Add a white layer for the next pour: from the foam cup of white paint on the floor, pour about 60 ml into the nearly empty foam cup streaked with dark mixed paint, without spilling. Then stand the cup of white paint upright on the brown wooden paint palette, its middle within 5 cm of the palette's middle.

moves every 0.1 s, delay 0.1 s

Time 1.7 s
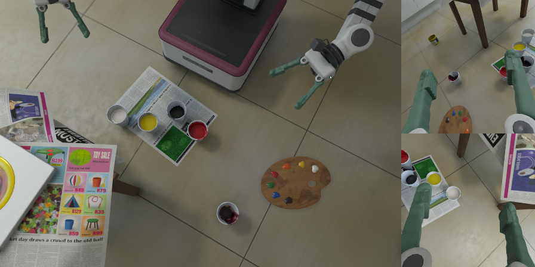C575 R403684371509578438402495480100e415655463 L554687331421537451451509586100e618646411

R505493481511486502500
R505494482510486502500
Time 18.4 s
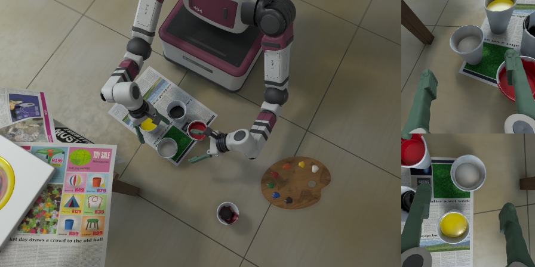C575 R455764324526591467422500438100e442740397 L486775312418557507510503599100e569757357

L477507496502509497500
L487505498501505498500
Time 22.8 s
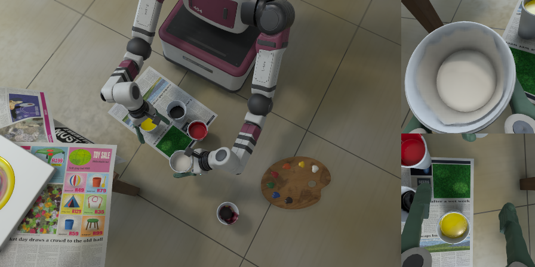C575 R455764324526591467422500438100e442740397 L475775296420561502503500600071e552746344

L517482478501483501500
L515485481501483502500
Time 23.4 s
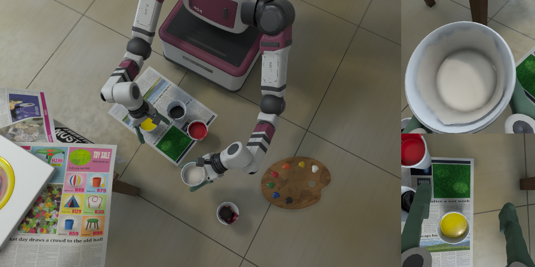C575 R455764324526591467422500438100e442740397 L487763280424559471461495592071e562745343

L512498485506484505500
L512499485507485505500
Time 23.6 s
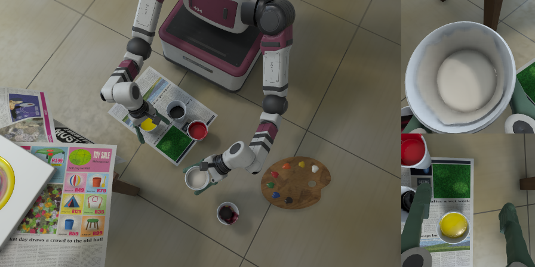C575 R455764324526591467422500438100e442740397 L490762277426558465451490586071e564745343

L512502486508486505500
L512505486509486505500
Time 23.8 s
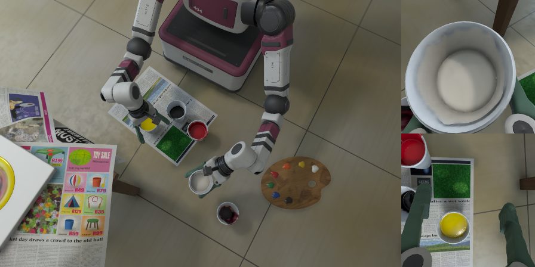C575 R455764324526591467422500438100e442740397 L492762274429557459441483579071e565744343

L513509486509486504500
L514512485509487504500
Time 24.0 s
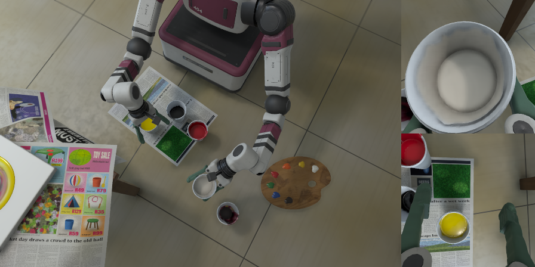C575 R455764324526591467422500438100e442740397 L495763271431557456434475571071e566744343

L514519485509488504500
L514523485509490503500
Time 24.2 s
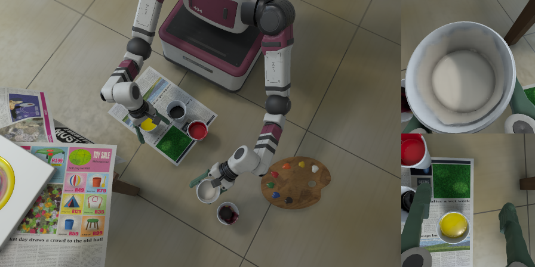C575 R455764324526591467422500438100e442740397 L498766267434559453428468562071e566743343

L511521488506494502500
L508516492502497501500
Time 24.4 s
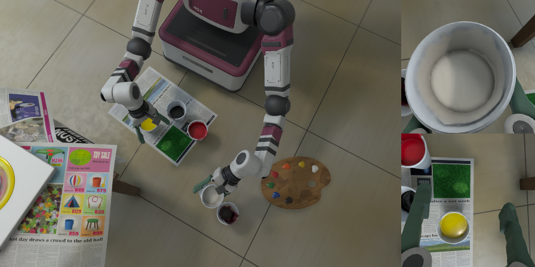C575 R455764324526591467422500438100e442740397 L500770265435560452425463555071e565743342

L504511496
L502506498500499500500
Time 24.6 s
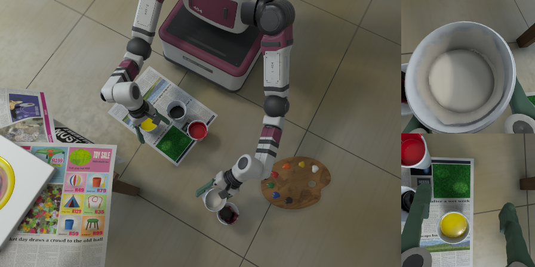C575 R455764324526591467422500438100e442740397 L503775262436561452424460551071e564743342

hold
hold
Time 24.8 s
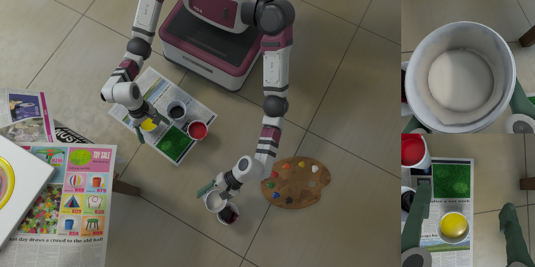C575 R455764324526591467422500438100e442740397 L503777261437560452424460550071e563743342

L500499500
hold
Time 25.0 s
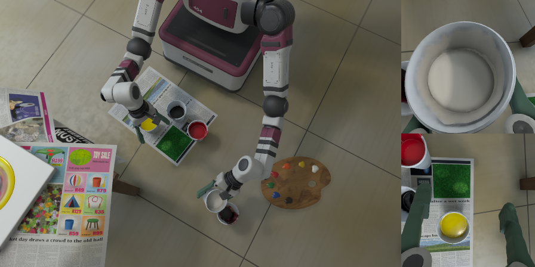C575 R455764324526591467422500438100e442740397 L503777261437561452423460550071e563743342

hold
hold
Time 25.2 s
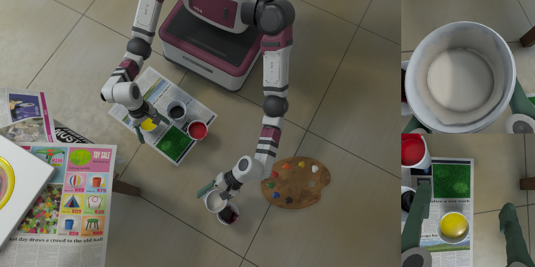C575 R455764324526591467422500438100e442740397 L503777261437561452423460550071e563743342

hold
hold
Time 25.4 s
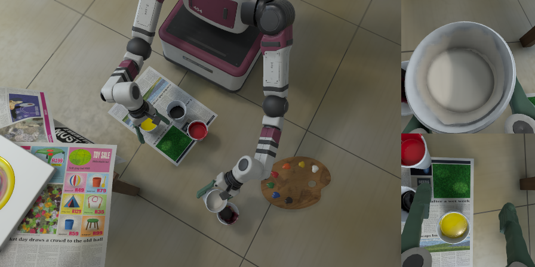C575 R455764324526591467422500438100e442740397 L503777261437561452423460550071e563743342

hold
hold
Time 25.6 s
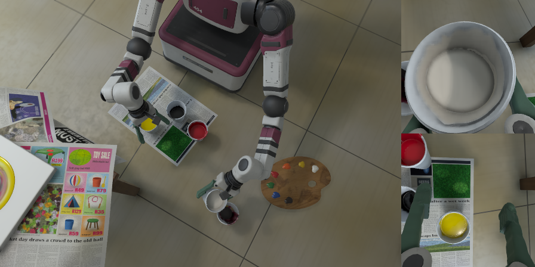C575 R455764324526591467422500438100e442740397 L503777261437561452423460550071e563743342

hold
hold
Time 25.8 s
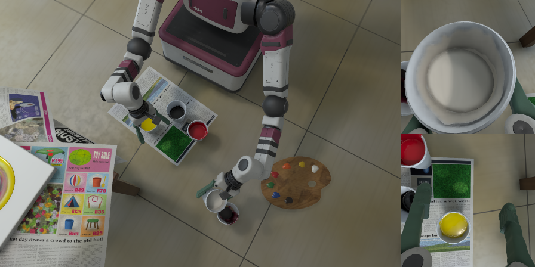C575 R455764324526591467422500438100e442740397 L503777261437561452423460550071e563743342

L500499499501498501500
L500498497502496502500
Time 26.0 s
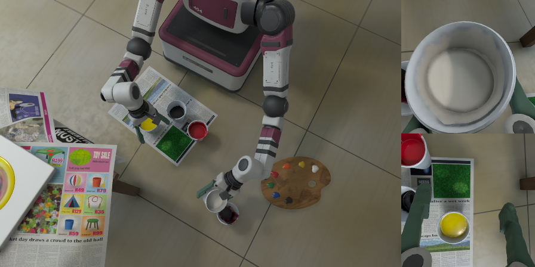C575 R455764324526591467422500438100e442740397 L503777261437561452423460550071e563743342

L500497494504494505500
L500496491506491508500
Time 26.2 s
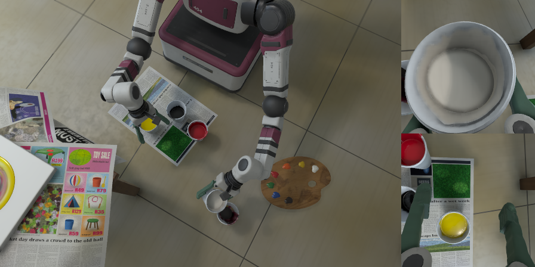C575 R455764324526591467422500438100e442740397 L503777261437560451423458547071e563743342

L501495490507489509500
L502495489507488509500
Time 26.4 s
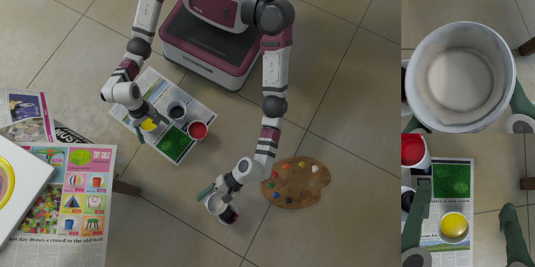C575 R455764324526591467422500438100e442740397 L503776259437559450422451540071e562742341

L503496489506488510500
L504496490506488510500
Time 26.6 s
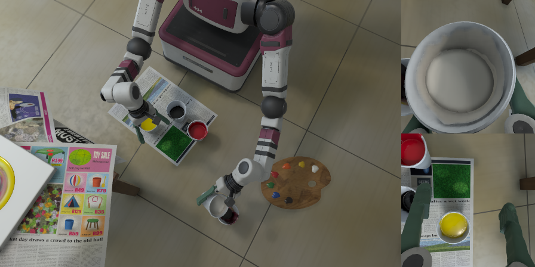C575 R455764324526591467422500438100e442740397 L504775256437557447423444530071e561741340

L504496490506488511500
L503496490505487511500
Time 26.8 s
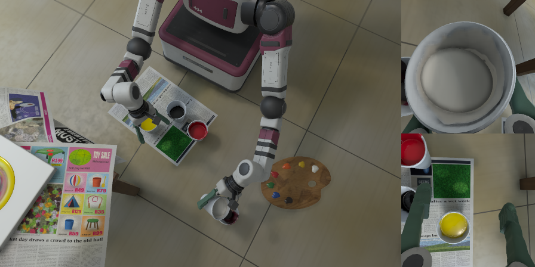C575 R455764324526591467422500438100e442740397 L504775254438555444426436520071e561741340

L501497492504488510500
L500497493503489510500
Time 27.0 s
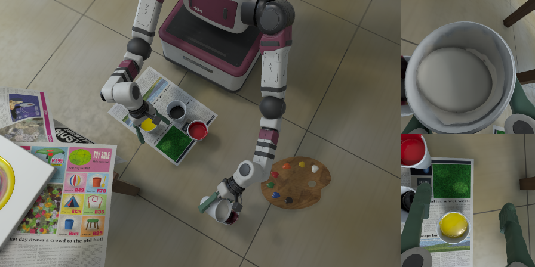C575 R455764324526591467422500438100e442740397 L505774252439552440430429510071e560741340

L500498494502490509500
L500499495502491508500
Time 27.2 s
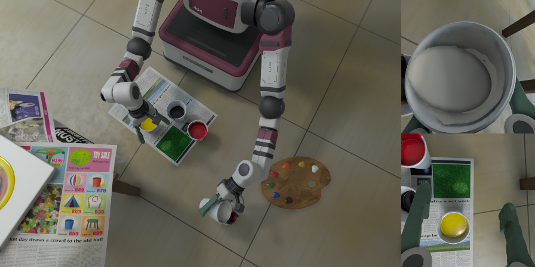C575 R455764324526591467422500438100e442740397 L505773250440549437435424502071e560741340

L500498495502491508500
L500498495501492508500
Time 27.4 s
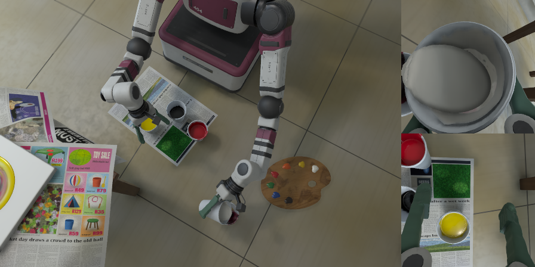C575 R455764324526591467422500438100e442740397 L505773249441547434439421498071e559742341

L500499495501492508500
L501500495501492507500
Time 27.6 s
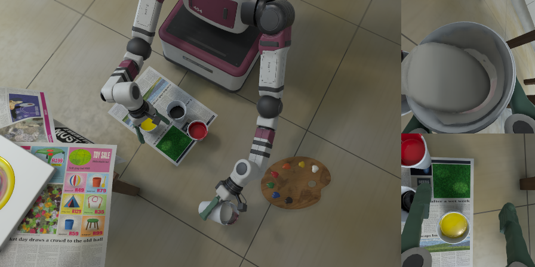C575 R455764324526591467422500438100e442740397 L505773248443544430446416492071e558743341

L501499496500494505500
L501499498500497504500
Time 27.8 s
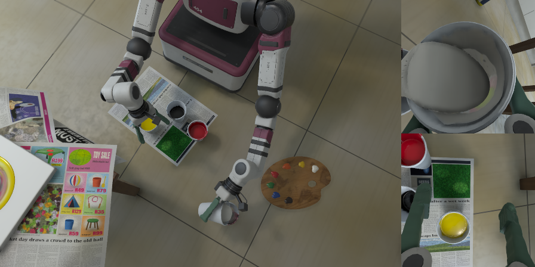C575 R455764324526591467422500438100e442740397 L505773247445541427451414488071e557743342

hold
L500500500500499500500
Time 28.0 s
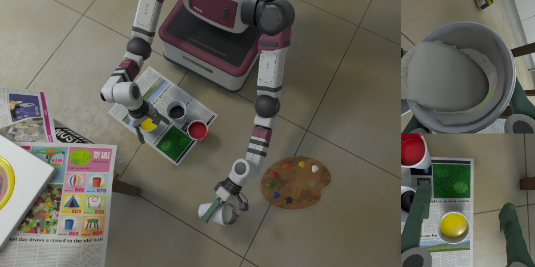C575 R455764324526591467422500438100e442740397 L505773246446539426454412487071e556744342

hold
hold
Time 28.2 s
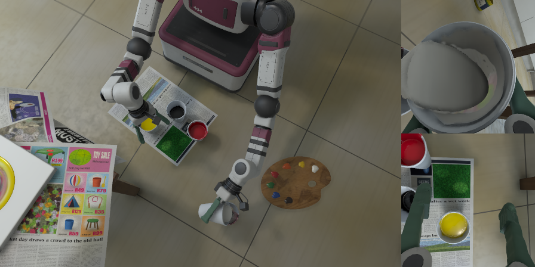C575 R455764324526591467422500438100e442740397 L505773246446539425455412486071e556744342

hold
hold
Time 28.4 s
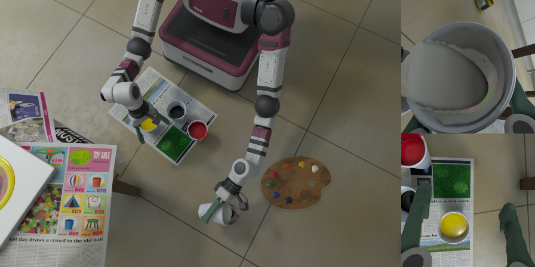C575 R455764324526591467422500438100e442740397 L505773246446539425455412486071e556744342

hold
hold
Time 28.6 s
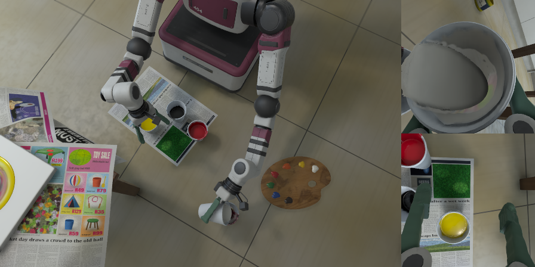C575 R455764324526591467422500438100e442740397 L505773246446539425454412486071e556744342

hold
hold
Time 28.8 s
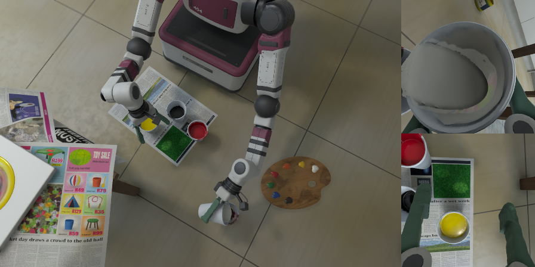C575 R455764324526591467422500438100e442740397 L505773246446539425454412486071e556744342

hold
L500499500500501500500
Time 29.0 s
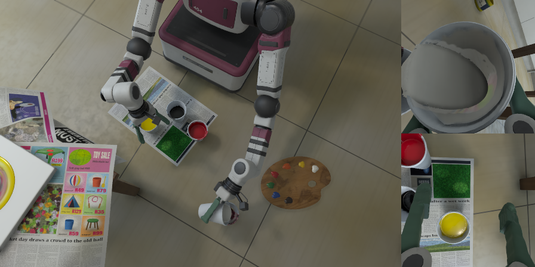C575 R455764324526591467422500438100e442740397 L505773246446539425454412486071e556744342

L499499501500503498500
L499499503499505494500
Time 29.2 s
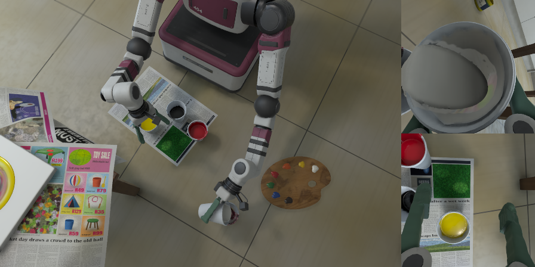C575 R455764324526591467422500438100e442740397 L505773246446539426454412487071e556744342

L499500506498509491500
L500500508498512488500
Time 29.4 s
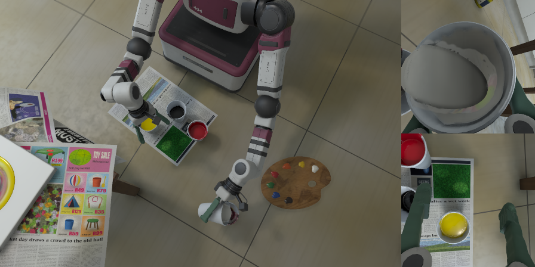C575 R455764324526591467422500438100e442740397 L505773247445541427450414489071e557743342

L500500508498513487500
L501501508497513488500
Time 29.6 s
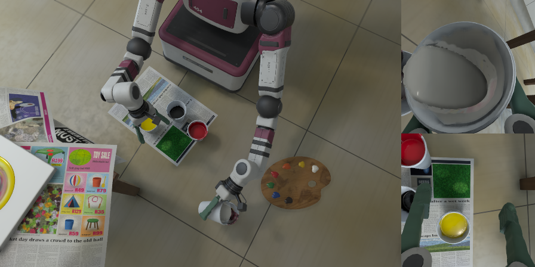C575 R455764324526591467422500438100e442740397 L505773249442545432442419495071e559743341

L501502508496513488500
L499502509496513488500
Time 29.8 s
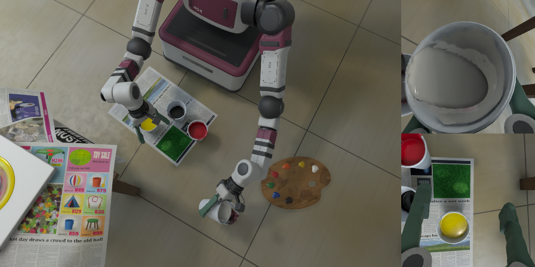C575 R455764324526591467422500438100e442740397 L505774250440549436435424503071e560741340

L497502510495513488500
L497503510494513488500
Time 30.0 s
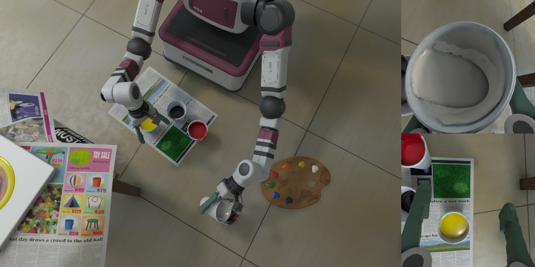C575 R455764324526591467422500438100e442740397 L505774252439553441429431513071e561741340

L499503511494513489500
L499503511494513489500
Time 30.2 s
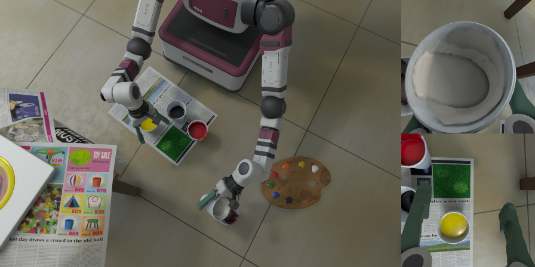C575 R455764324526591467422500438100e442740397 L504775255438556444424439523071e561741340

L499504512493513489500
L500503512492513490500
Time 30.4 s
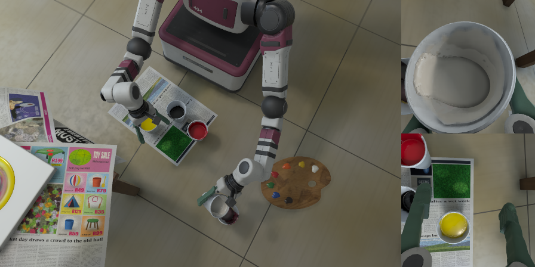C575 R455764324526591467422500438100e442740397 L504776257438558448422447533071e562741340

L506501510491510490500
L512499509490506489500
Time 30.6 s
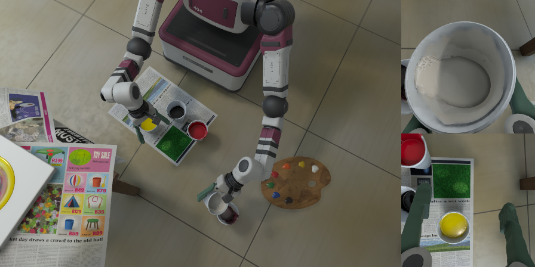C575 R455764324526591467422500438100e442740397 L504777260438560450422456544071e563742341

L523497508489503488500
L534497508488501487500
